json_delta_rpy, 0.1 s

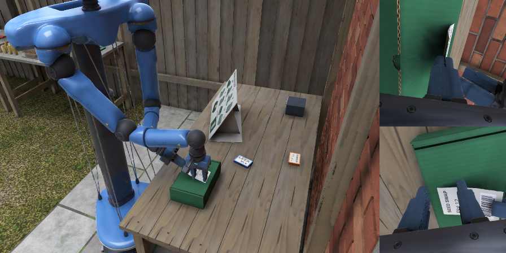R 602 31 136, -4 10 -99, -93 -37 0, 41. L 497 53 117, 81 31 -50, 46 18 87, 0. Base. Camera 1253 -655 1057, -59 58 -57, 72 69 -4

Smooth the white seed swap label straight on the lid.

{"right": {"position": {"x": -4.5, "y": 10.6, "z": -5.7}, "rotation": {"roll": -1.4, "pitch": -0.4, "yaw": -0.2}, "grip": 0.09}, "left": {"position": {"x": -1.6, "y": -0.5, "z": -6.0}, "grip": 0.02}}
